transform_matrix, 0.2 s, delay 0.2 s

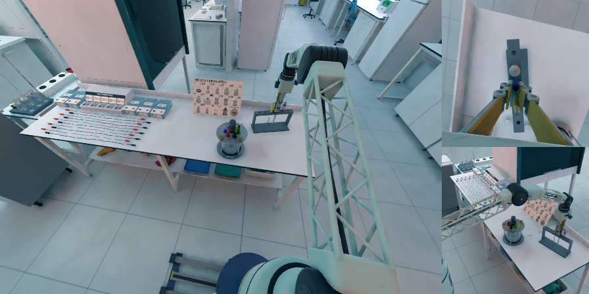R 1108 -16 190, 0 0 -100, -100 -8 0, 17. Base. Camera 55 224 945, 62 11 -78, 18 -98 0
matrix: 0.077 -0.997 0.000 1.108 -0.997 -0.077 0.000 -0.016 0.000 0.000 -1.000 0.190; gripper: 0.017
base: 0.000 0.000 0.000

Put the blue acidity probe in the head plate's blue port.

matrix: 0.077 -0.997 0.001 1.108 -0.997 -0.077 0.000 -0.016 0.000 -0.001 -1.000 0.205; gripper: 0.000
